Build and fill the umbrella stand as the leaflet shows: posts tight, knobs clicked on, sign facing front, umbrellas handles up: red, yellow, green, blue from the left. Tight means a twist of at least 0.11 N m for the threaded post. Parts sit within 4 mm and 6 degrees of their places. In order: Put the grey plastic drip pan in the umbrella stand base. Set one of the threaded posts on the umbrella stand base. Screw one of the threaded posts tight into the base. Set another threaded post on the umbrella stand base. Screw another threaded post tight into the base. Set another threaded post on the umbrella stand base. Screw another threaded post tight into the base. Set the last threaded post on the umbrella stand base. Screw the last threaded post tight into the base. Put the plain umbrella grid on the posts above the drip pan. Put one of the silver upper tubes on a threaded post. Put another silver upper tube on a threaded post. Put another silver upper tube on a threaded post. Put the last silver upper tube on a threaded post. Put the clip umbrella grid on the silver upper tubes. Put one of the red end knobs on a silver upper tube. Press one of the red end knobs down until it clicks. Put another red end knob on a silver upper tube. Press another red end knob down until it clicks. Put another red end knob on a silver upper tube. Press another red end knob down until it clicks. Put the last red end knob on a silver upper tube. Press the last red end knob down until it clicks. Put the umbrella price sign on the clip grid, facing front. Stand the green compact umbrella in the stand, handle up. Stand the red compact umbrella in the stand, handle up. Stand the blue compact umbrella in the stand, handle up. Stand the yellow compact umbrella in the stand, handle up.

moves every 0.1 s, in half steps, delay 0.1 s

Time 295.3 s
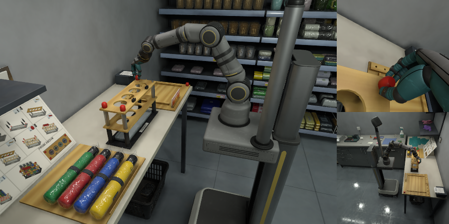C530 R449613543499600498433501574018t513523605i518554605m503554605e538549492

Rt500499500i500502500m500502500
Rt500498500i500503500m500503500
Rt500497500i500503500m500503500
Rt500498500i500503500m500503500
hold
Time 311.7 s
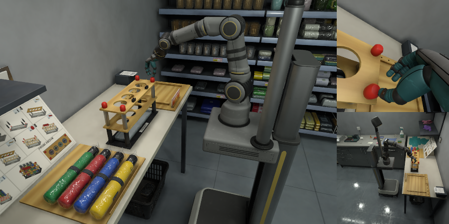C530 R470608541498600498430500572025t513521604i518558606m503558605e557541489

R591550570502462501500t499500500
R597572578502458499500
R599586578502458499500
R599594578502458499500
R593598572502460499500e498516570
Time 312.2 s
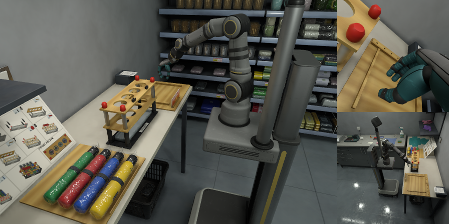C530 R488620554499600498414500551025t512521605i518558605m503558605e561541491

R582602565502464499500
R561598549502472501500
R539588531502482501500
R521566516502490501500
R509540506
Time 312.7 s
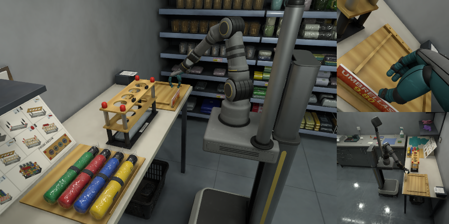C530 R502639565500600499405500532025t512520605i518558605m503558605e560545506

hold
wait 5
R498500499
hold
hold
R499524498
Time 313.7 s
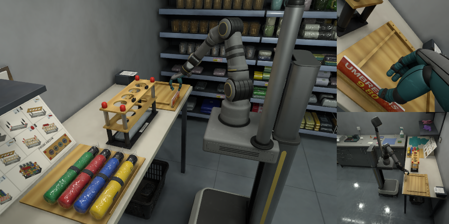C530 R503643565500600500405500531025t512520605i518558605m503558605e560546509

R499546496
R499562498
R499560498
R498544499
hold
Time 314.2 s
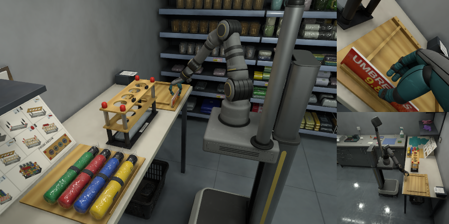C530 R502652565500600500405500531025t512520605i518558605m503558605e560549514

hold
Rt500504500i500497500m500497500
Rt500506500i500495500m500495500
Ri500495500m500495500
Rt500505500i500495500m500494500
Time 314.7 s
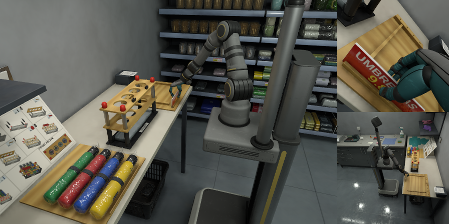C530 R502654565500600500405500531018t512524605i518555605m503555605e560550517

Rt500505500i500495500m500494500
Rt500505500i500495500m500494500
Rt500502499i500498499m500499499
Rt501506498i500495499m500498499
Rt500502500i500499500
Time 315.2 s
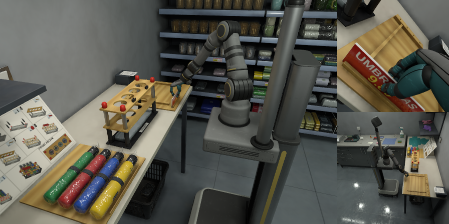C530 R502654565500600500405500531006t513530604i518549605m503548605e560550516

Rt500505499i500497500m500497500
Rt501508497i500495498m500497499
R500500500501498498500t501509497i500494498m501496499
hold
hold
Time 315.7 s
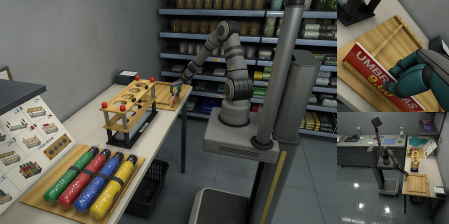C530 R502654565500600500405500531000t513534604i518546605m504547605e560550516

R500500500500500500500t501508497
hold
Rt500507497
Rt500507498
R499484502
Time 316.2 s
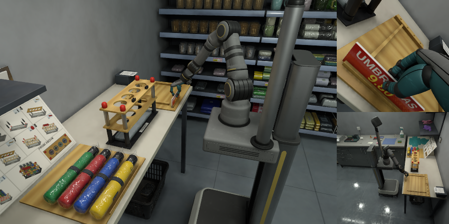C530 R502654565500600500405500531000t513534604i518546605m504546605e560550516

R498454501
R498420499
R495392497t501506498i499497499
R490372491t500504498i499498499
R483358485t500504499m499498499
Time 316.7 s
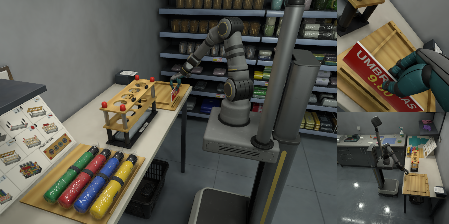C530 R502641565500600500405500530000t513534604i518546605m504546605e560546509

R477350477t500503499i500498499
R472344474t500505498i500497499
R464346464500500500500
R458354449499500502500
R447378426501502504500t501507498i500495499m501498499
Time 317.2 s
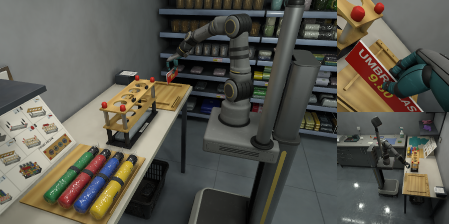C530 R497611559500600500405500530000t513533604i518547605m503546605e563541493

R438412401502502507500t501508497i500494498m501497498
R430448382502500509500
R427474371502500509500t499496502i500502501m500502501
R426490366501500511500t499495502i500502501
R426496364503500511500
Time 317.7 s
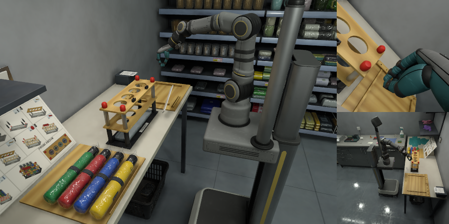C530 R483596538495600502405495531000t513535604i518546605m504545604e568539481

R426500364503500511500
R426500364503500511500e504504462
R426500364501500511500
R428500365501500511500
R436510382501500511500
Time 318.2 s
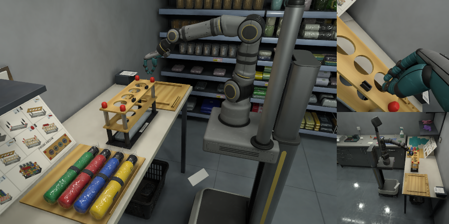C530 R468596510488599505406487531002t512532604i518547605m504547605e570540472

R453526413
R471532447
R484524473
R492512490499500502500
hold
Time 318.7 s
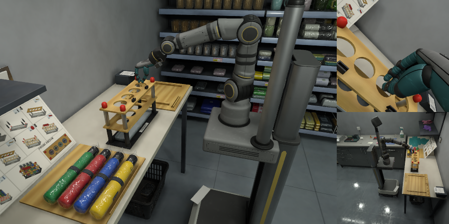C530 R461600496484599505406483531002t512532604i518547605m504547605e568540470

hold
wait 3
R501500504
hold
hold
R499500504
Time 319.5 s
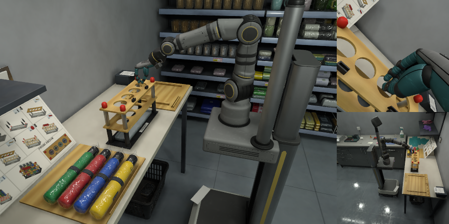C530 R460600496484599505407483531002t512532604i518547605m504547605e567540470

hold
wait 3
B500500496
B499500489
B499500481
B498500474
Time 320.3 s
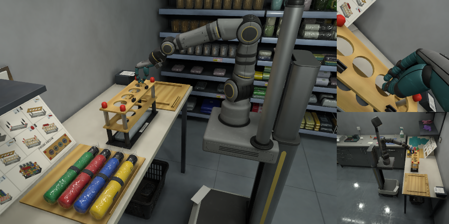C530 R461601498484599506407483533002t512532604i518547605m504547605e567540471

B498500466
B497500459
B497500452
B497500446
B496500440
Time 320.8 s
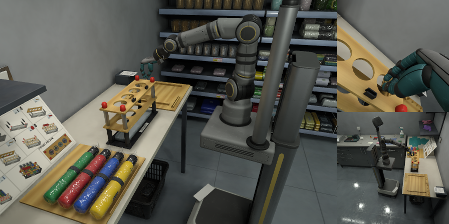C530 R466601514485599508412483545002t512532604i518547605m504547605e568540473

B495501435
B495501430
B496500426
R499500502 B496500423
B495500420
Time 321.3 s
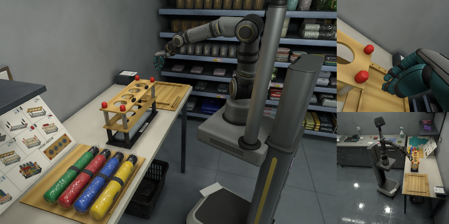C530 R481600541487599511427483566002t512532604i518547605m504547605e569540476

B494501418
B494501417
B495500416
B495500417
B495500418
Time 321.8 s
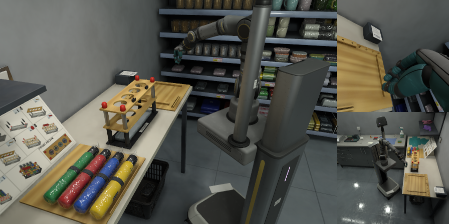C530 R509600568491599515450483585002t512532604i518547605m504547605e572540479

B495501420
B495501423
B495500426
B496500430
B496500435
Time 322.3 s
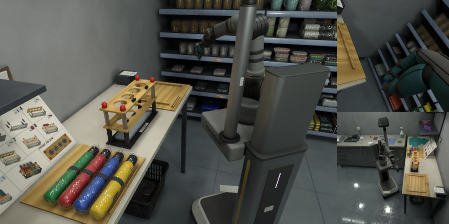C530 R541601586496599517478483596002t512532604i518547605m504547605e576540481

B496500440
B496500445
B497500452
B497500459
B498500466
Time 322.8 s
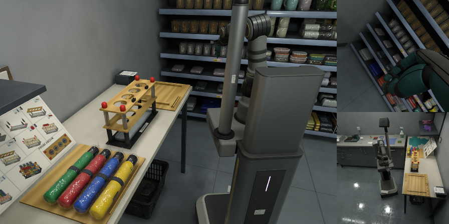C530 R568600592500599517499483599002t512532604i518547605m504547605e579540482

B498500473
B499500481
B499500489
hold
hold
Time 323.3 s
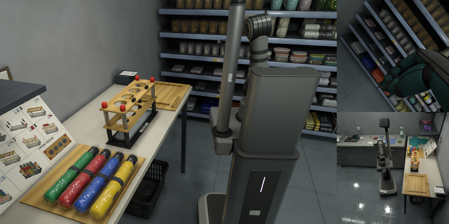C530 R580601592501599517508483598002t512532604i518547605m504547605e580540482

hold
hold
R502502501
R502506501e500508500
R502514501e500516500
R501524502e500524500
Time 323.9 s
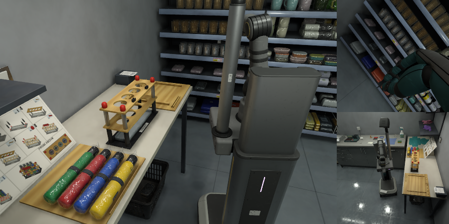C530 R580601592501599517508483598002t512532604i518547605m504547605e580540482

R501532502e500532500
R501540502e500540500
R502548501e500548500
R502556501e500552500
R502562501e501554502
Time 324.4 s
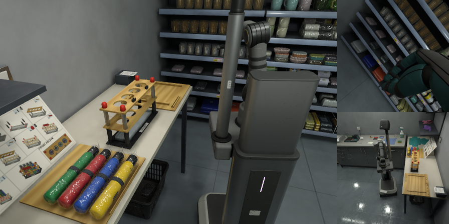C530 R580609592501599517508483598002t512532604i518547605m504547605e580547482

R502564501e501554502
R502560501e501554502
R501558502e502554501
R499554502e500556500
R501554502e500556500
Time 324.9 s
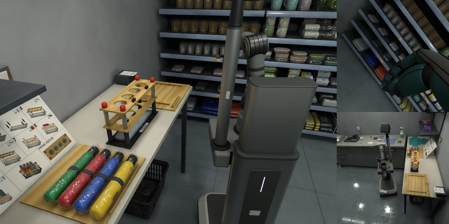C530 R580621592501599517508483598002t512532604i518547605m504547605e581558483

R502554501e500556500
R502556501e500556500
R502554501e500556500
R502556501e500556500
R502554501e500556500
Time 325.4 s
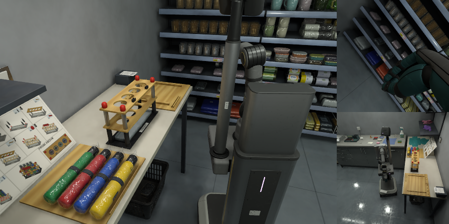C530 R580633592501599517508483598002t512532604i518547605m504547605e581569483

R500556500e500556500
R500554500e500556500
R502554501e500556500
R501556502e500556500
R501556502e500556500
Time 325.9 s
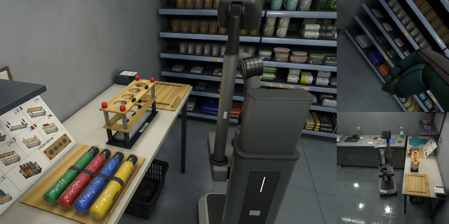C530 R580644592501599517508483598002t512532604i518547605m504547605e581581483

R501556502e500556500
R502556501e500556500
R502556501e500556500
R502554501e500556500
R502552501e500556500
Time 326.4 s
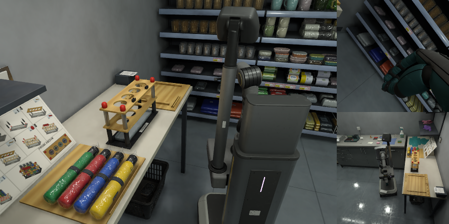C530 R580656592501599517508483598002t512532604i518547605m504547605e581592483

R500554500e500556500
R500554500e500556500
R500558500e500556500
R502558501e499556502
R502556501e500556500
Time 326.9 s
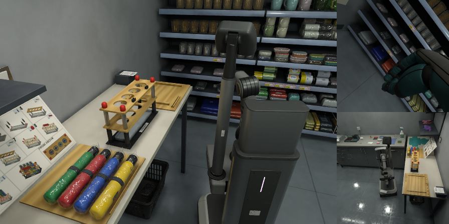C530 R580667592501599517508483598002t512532604i518547605m504547605e581604483

R501554502e500556500
R501554502e500556500
R502556501e500556500
R502556501e500556500
R500556500e500556500
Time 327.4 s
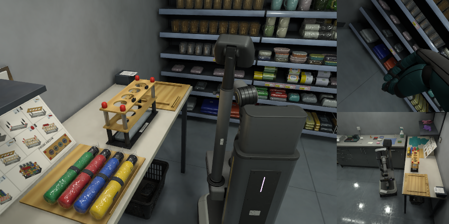C530 R580678592501599517508483598002t512532604i518547605m504547605e581615483

R500554500e500556500
R500554500e500556500
R502554501e500556500
R502556501e500556500
R501554502e500556500
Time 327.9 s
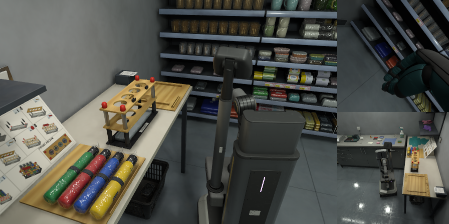C530 R580689592501599517508483598002t512532604i518547605m504547605e581626483

R502552501e498556499
R500544500e499556498
R500536500e499548498
R500526500e499536498
R502518501e500522500
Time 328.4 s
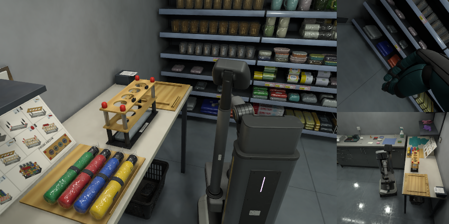C530 R580699592501599517508483598002t512532604i518547605m504547605e581638482

hold
hold
hold
R502508499498500499500t500499500
R511532490489500501500t500494500i500506500m500506500
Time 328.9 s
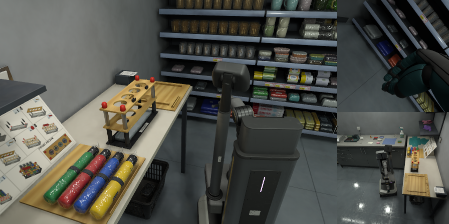C530 R580700592501599517508483598002t512532604i518547605m504547605e581640482

R523564483477500502500t500488500i500512500m500512500
R534596474466500503500
R542616468460498504500
R545626462456498503500
R548630461454498502500
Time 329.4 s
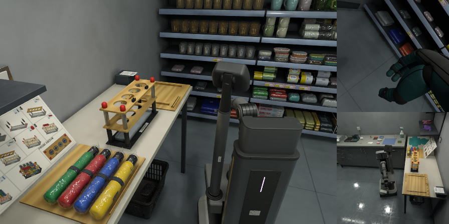C530 R584714588500600501508499600024t512521604i518558605m504558605e587640488

R546632460453500504500
R546634460453500504500
R546636460452500502500
R546636459452498502500
R546636459452498502500e575568590
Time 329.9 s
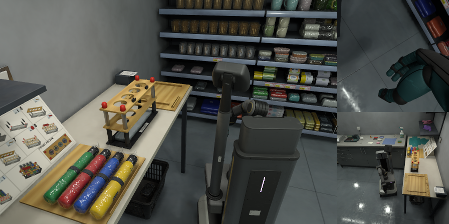C530 R594743578497594466507535594026t512520604i518558605m504558605e606644504

R546636459454498502500
R542634457454498502500
R539632456454500502500
R530628456454500502500
R524626455454500502500
